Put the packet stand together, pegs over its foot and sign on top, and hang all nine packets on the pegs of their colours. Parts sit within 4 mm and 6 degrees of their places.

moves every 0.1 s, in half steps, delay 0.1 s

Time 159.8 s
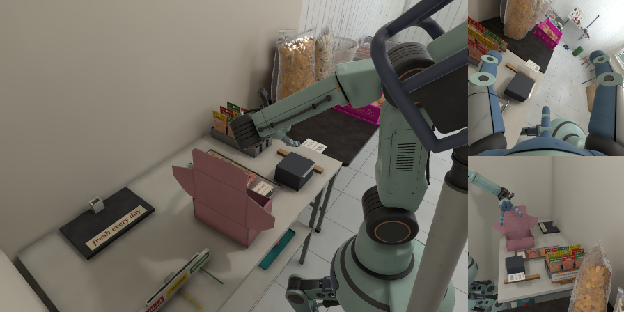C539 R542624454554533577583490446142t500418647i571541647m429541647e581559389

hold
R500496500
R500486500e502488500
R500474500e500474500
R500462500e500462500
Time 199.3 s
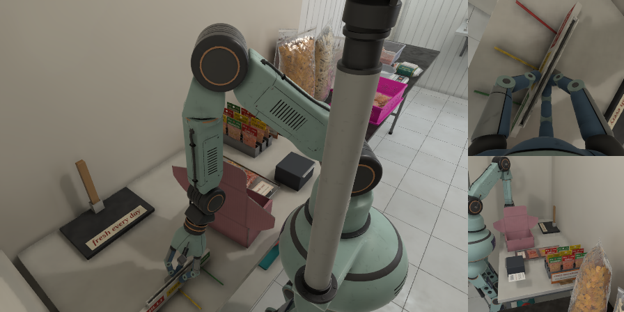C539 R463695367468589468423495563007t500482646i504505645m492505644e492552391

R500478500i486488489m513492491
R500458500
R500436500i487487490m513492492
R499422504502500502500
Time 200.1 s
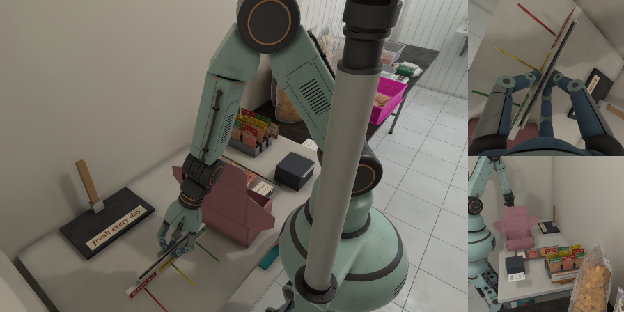C539 R459671372463590476422484560006t500482646i504505646m493505644e512535392

R459452541531482512500
R457458539531480510500
R451460541533480510500
R448460543532482508500i488486490
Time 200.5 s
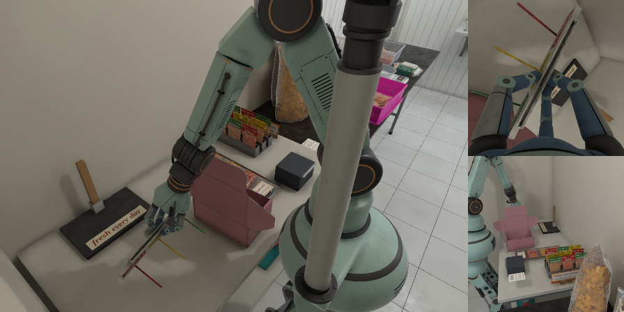C539 R451662381458590489417467545006t500482646i504505646m493505644e520530392

R444460548532482506500
R439456553534484505500
R435454560535486501500
R434452567533490499500
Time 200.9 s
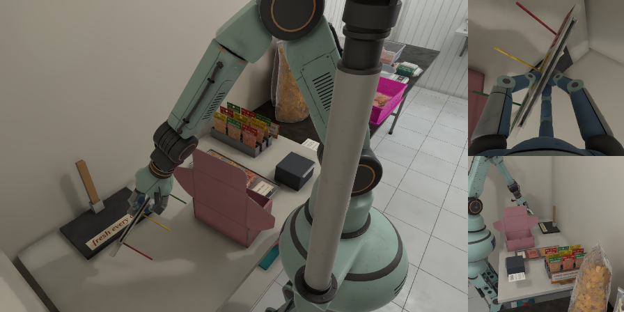C539 R437653393454588508414453521006t500482646i505504646m493505644e521529392

R435452572528500498500
R440452576520512496500
R450458574507522493500i483489487
R459464570494530491500
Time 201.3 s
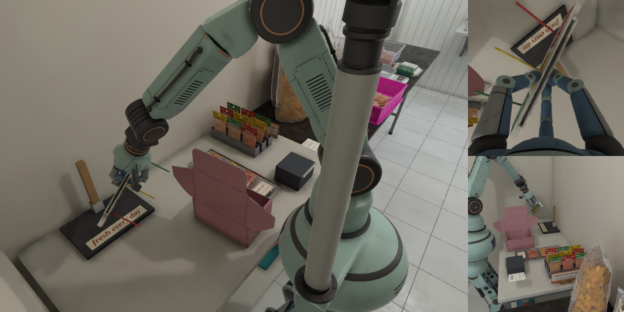C539 R424642410458587524413454516006t500482646i505504646m493505644e517531394

R467470558486530491500
R473478546480526490500
R475482540474524491500
R477484535470520494500
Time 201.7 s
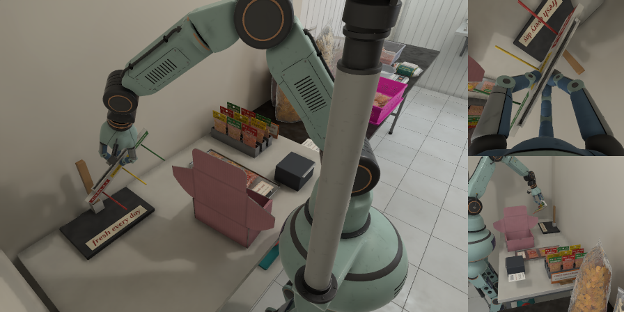C539 R417637422470593520415464540006t500482646i504505646m493505644e512535399

R476486531466514495500
R476488531465510497500
R474490532464508501500i485488488
R476494531464508503500
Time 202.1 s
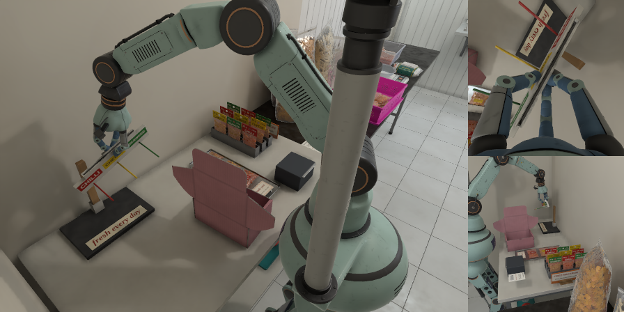C539 R412634428475597498419480556006t500482646i504505646m493505644e506541407

R477496535462506506500
R479498537465504509500
R484502532473502508500
R490502522481500506500
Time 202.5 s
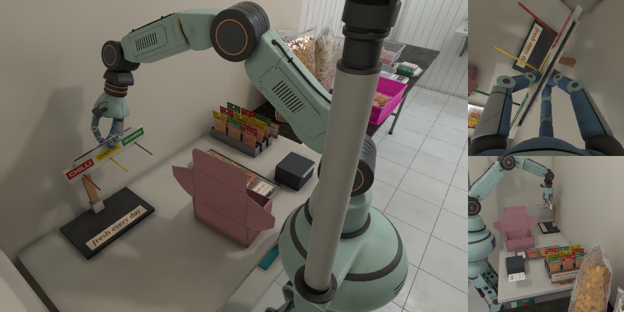C539 R407633435470592474422492563006t500482646i504505646m493505644e502548417

R494500509491500504500
hold
hold
hold
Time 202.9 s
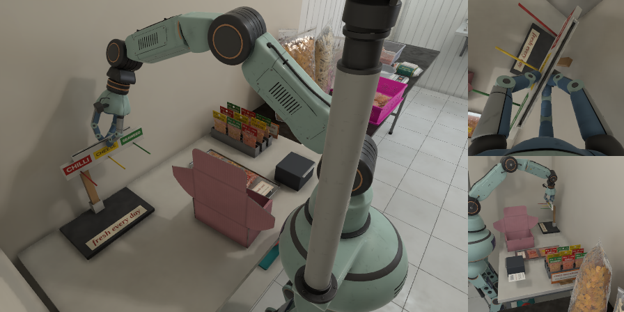C539 R405633437468589468423495563006t500482646i504505646m493505644e500552421

R479504496498498500500
R454506493496498501500
R432508489496496499500
R426510487496494499500
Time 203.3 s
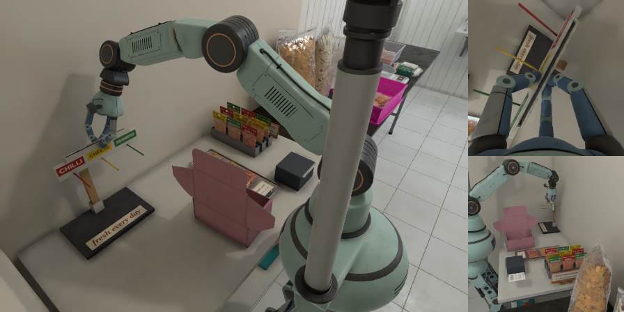C539 R399634436468589466422496562006t500482646i504505646m493505644e497556422

R437516490496496501500
R456520493496498503500
R479520496
R494524499
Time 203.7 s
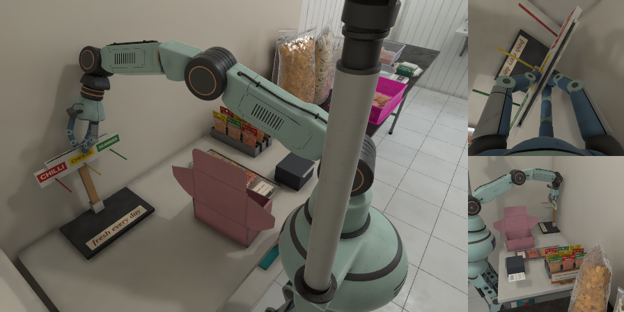C539 R387638434470588463420498560006t500482646i504505646m493505644e486574423

R500530500
R500538500i485487488
R500532500
R500522502
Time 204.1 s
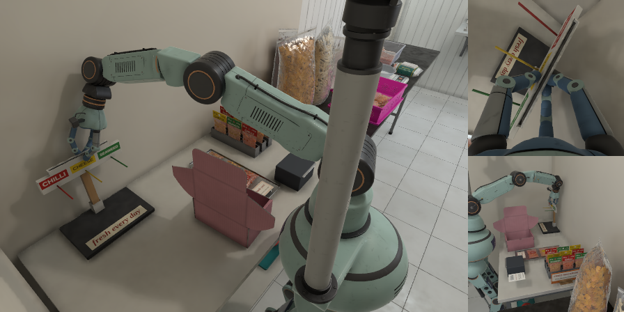C539 R386645433469588463420498560006t500482646i504505646m493505644e485577423

R500510502
R500508500
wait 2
R500508498500500498500t500508497i492493495m506496496
Rt500499500i499500500m501500500
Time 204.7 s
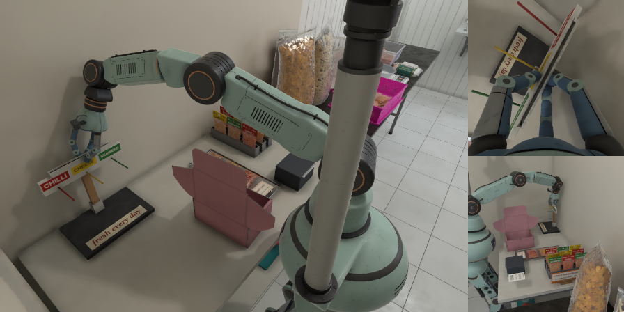C539 R387646434469587463420497560006t500482646i504505646m493505644e485577424

R498508500t500498500i502501500m498501500
Rt500496500i504502500m496502500
Rt500492500i513507500m491505501
Rt500491499i514506500m487506502
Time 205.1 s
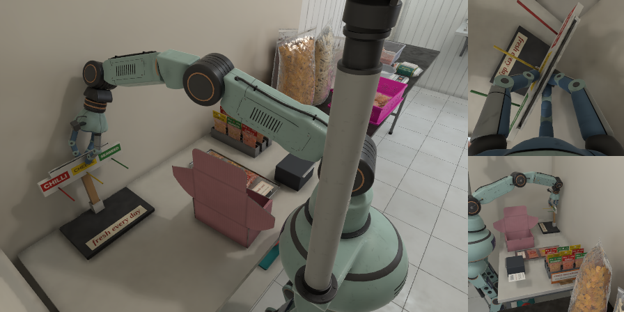C539 R386647434470588462420498560010t500479647i507506646m492506643e484578424

Rt500496500m485507504
Rt500502500m484507504
Rm484507505
Rm484507505
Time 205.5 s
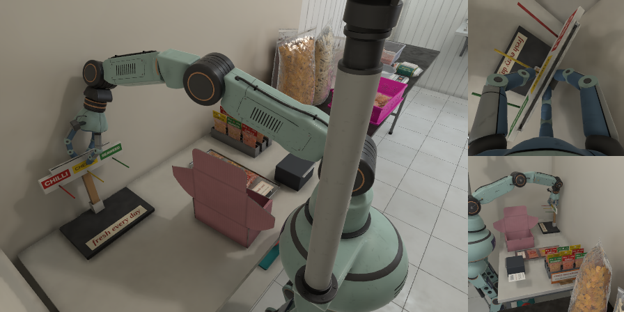C539 R387647434469588463420498560029t500473646i520512646m486509643e485578424

R500494502m483507505
R503476505i501500500m483507506
R513452514m486506504
R527432523500504500500m504499500
